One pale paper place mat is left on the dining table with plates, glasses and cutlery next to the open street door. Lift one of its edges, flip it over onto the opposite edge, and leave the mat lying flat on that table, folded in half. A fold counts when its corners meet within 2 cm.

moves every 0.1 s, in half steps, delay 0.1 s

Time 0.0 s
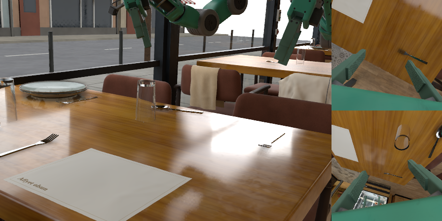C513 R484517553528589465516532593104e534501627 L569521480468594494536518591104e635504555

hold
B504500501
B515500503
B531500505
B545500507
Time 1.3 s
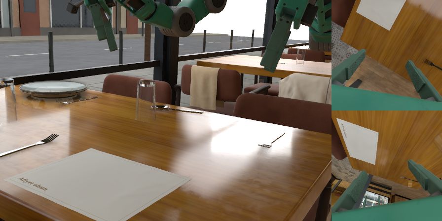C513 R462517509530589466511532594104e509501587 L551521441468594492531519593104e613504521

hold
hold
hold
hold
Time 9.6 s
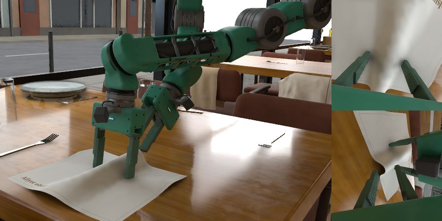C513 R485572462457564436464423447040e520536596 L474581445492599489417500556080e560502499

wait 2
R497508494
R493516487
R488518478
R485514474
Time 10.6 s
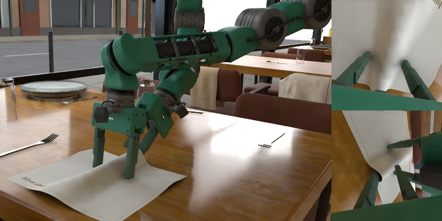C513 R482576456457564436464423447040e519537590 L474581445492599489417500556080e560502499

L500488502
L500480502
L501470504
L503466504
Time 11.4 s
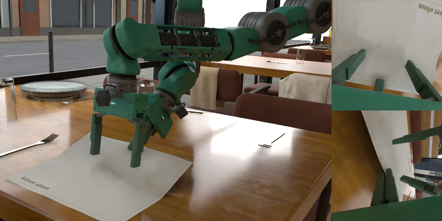C513 R482576455457564436464423447001e519537590 L475573446492599488417500556104e562505500

hold
hold
R515494524507500495500 L513490492
R531486547515502491500 L525480483
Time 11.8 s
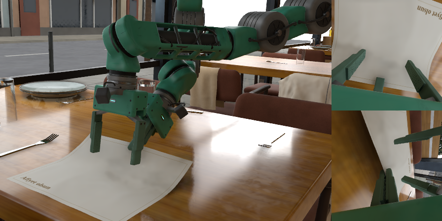C513 R482576455457564436464423447001e519537590 L475572446492599489417500556104e562504500

R550480570522502486500 L538472475498500500500
R556476579525500483500 L544470473
R551472576529500480500 L545466471498500500500
R543472565532500478500 L547464471
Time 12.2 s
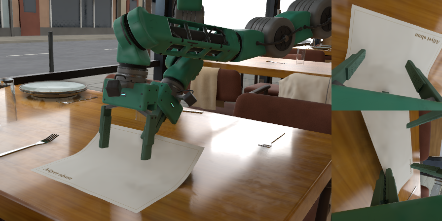C513 R490572467463575445458434438001e520535596 L481567442492599488417500556104e566508500

R536470552534500477500 L549468470498500500500
R531466547532500478500 L551470468
R529464545532502478500 L553476470498500500500
R526464542532502478500 L556480471
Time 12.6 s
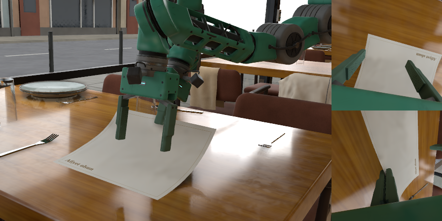C513 R498565479475589463450455426001e519532594 L491560436491599486417500556104e573512499

R525466536533500480500 L558490475498500500500
R522468532535500479500 L561494476498500502500
R520474529534500477500 L564500484496500503500
R517478523532500478500 L564500492
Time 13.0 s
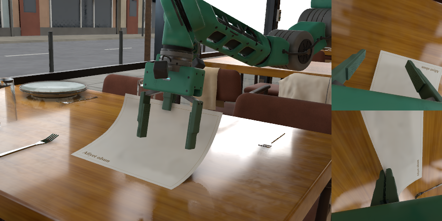C513 R503559487489598484445480419001e519527586 L503557430490598485417500556104e580516500

R512488518532500478500 L564502502496500501500
R508498511530500478500 L562502507496500503500
R503508504530500478500 L563504513
R500514498531500480500 L564504516498500500500
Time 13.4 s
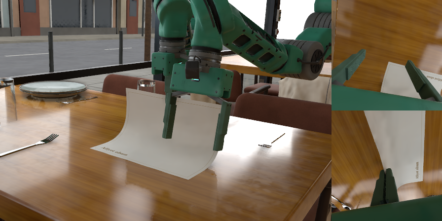C513 R505556490504600506444507417001e517518577 L516558430488598482417500556104e589522504

R495522493531500480500 L561504521498500500500
R489530486529500480500e477444431 L559504523496500501500e526516522
R483540477527500481500e486466458 L557506524e544520539
R475546466525500483500e467472411 L553508523498500502500
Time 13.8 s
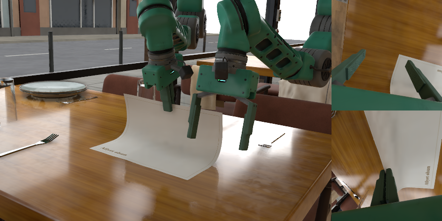C513 R505560489518594527447533422001e513508564 L529558434487597480417500556104e599527511

R472550460522500486500e466484407 L547510524498500502500
R471544457516500489500 L541506521
R478532470509500494500 L525504514
L512500508
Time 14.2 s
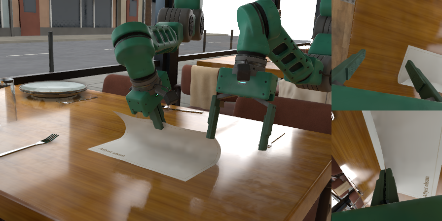C513 R499569481528587541452550428001e506503546 L538560439485597478417500556104e607532518

hold
R500504502
L500502500
hold
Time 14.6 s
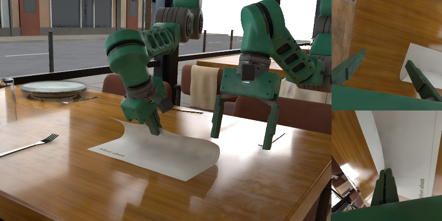C513 R498571480529586543452552429001e505503543 L540560440486597479417500556104e608532519

hold
R492506491500502500500 L490500520494500503500
R484512481 L478500543489502508500
R479514475498502500500 L463500564484502511500
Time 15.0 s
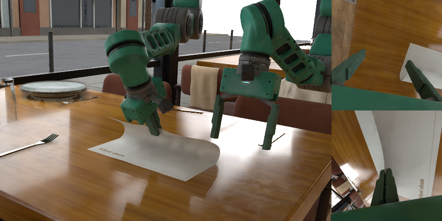C513 R498571479529586543452552429001e505504542 L539559440485596478417500556104e608532520

R479514473 L452500572482504514500
R479514473498504502500 L442500572480504514500
R481516473498504502500 L435502565480504514500
R481516473496504503500 L427504554484502513500
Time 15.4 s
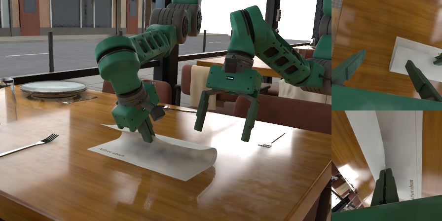C513 R494574475529586542451551430001e502504537 L532560452478592468418500558104e615536530

R481518475494502503500 L422508549488500510500
R481518477491502506500 L419512548489500508500
R483518477489500506500 L423518545489500508500
R486520478489500506500 L432520541491502508500
